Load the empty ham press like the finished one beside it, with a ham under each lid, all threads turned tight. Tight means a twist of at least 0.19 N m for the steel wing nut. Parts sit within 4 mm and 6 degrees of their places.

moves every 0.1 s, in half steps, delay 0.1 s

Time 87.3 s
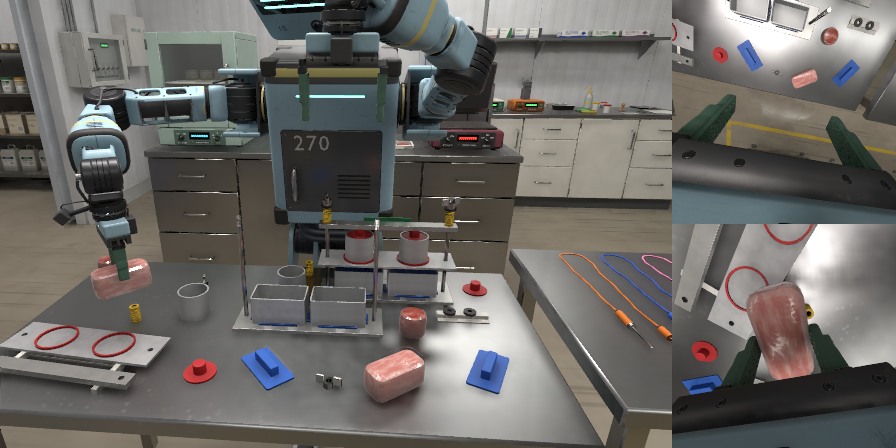C521 R380609465500600499439501579058e353530534 L501525437499600500600501494110e558503476

R590486480500452500500
R596486481500448500500e530490442
R598484481500448500500e536488439
R598482481500448500500e540490438
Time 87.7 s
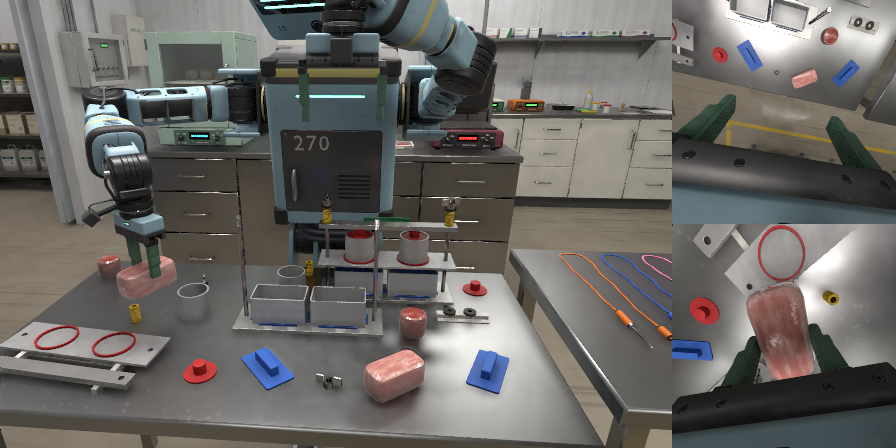C521 R401606461500600499413500550058e360528520 L501525437499600500600501494110e558503476

R599486483500448500500e542494438
R597488483500448500500e546494439
R597488485500448500500e551496442
R597486487500448498500e556494445
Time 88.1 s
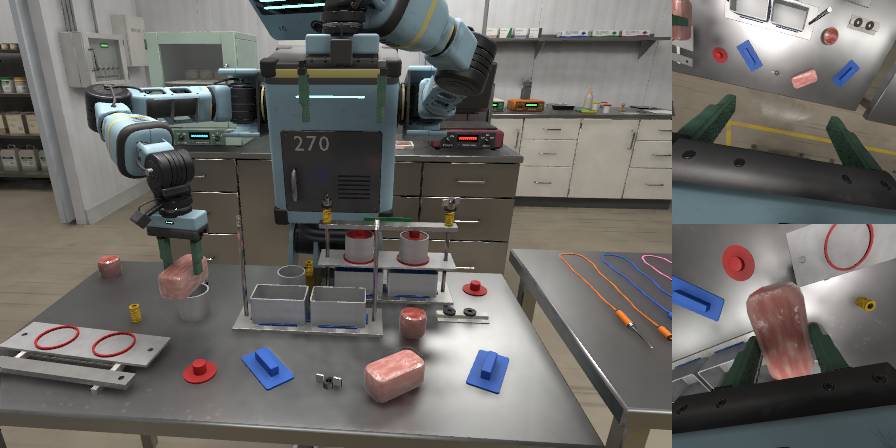C521 R420604457500600500401500517058e368527509 L501526437499600501600501494110e558503476

R597492495500448498500e556498447
R595498502500446500500e557500451
R592500509500446500500e558502455
R593498514500448500500e559500460
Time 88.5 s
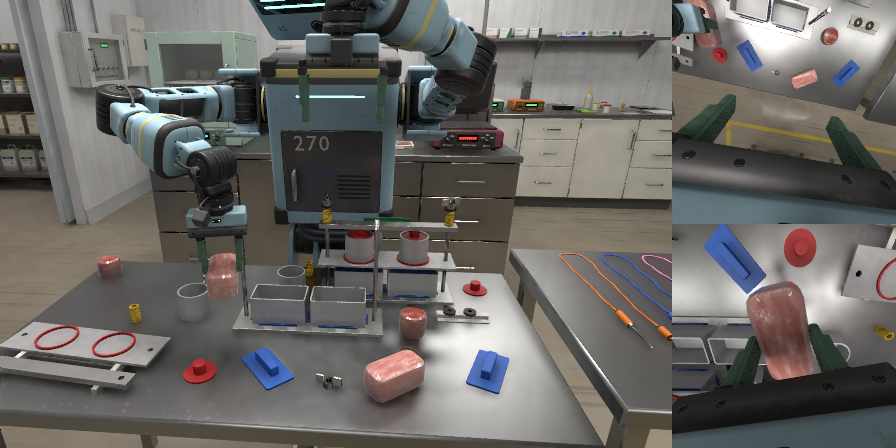C521 R441603456500600500403500476058e380527498 L501526437499600501600501494110e558503476

R591504523500446500500e561504462
R590506525500446500500e560504466
R586510528500446498500e561508468
R586510530500446498500e563508472
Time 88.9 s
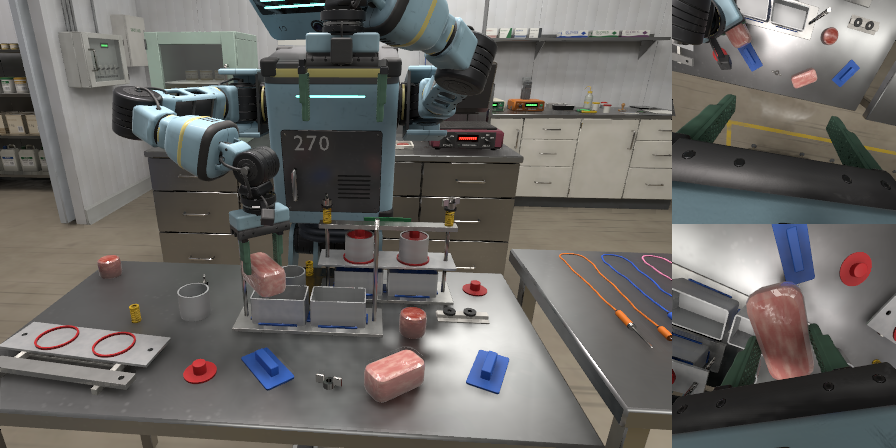C521 R461604460500600500420500440058e393528489 L501525437499600500600501494110e558503476

R583514535500444500500e566512475
R581516535500444500500e569512479
R580520538500446500500e569516481
R578522536500448500500e570516483
